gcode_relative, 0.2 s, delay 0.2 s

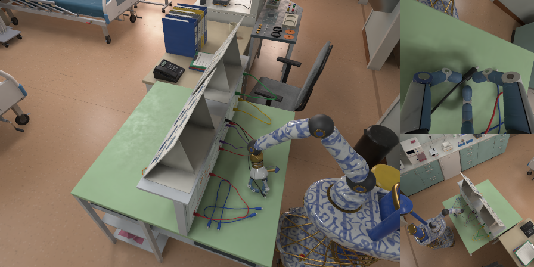R 442 72 13, -36 41 -84, 36 89 28, 22, tips 0 -19 132, 16 9 133, -16 10 132. Base. Camera 537 767 1185, 22 -62 -75, -94 -33 0

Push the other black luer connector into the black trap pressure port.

G91 G1 X0.0 Y0.1 Z-2.7 A0.0 B0.0 C0.0 S21.9
